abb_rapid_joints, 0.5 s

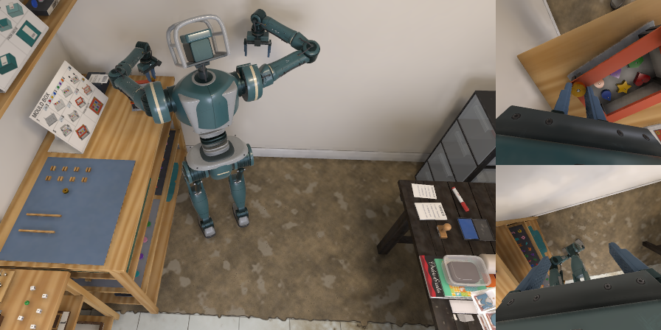R joints 147 80 -125 121 -71 103 -117, 331 -357 287, 1 1 -100, -39 -92 -1, 110. L joints 81 28 -88 61 -96 84 -113, 590 209 79, 0 0 -100, -55 83 0, 26. Torso joints 390. Base. Camera -1105 201 1402, 55 -19 -81, -33 -94 0
T_ROB_R: MoveAbsJ [147.0,80.4,-124.8,121.4,-71.4,103.3,-116.6], vmax, fine, tool0;
T_ROB_R: g_MoveTo 110.0;
T_ROB_L: MoveAbsJ [80.7,27.9,-87.9,60.9,-95.9,84.0,-113.2], vmax, fine, tool0;
T_ROB_L: g_MoveTo 25.6;
Set_torso [390.5];
Set_base [0.0,0.0,0.0];

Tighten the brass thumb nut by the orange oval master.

T_ROB_L: MoveAbsJ [80.8,27.9,-88.2,60.8,-95.7,83.9,-128.3], vmax, fine, tool0;
T_ROB_L: g_MoveTo 19.8;
Set_base [0.0,-0.1,0.0];
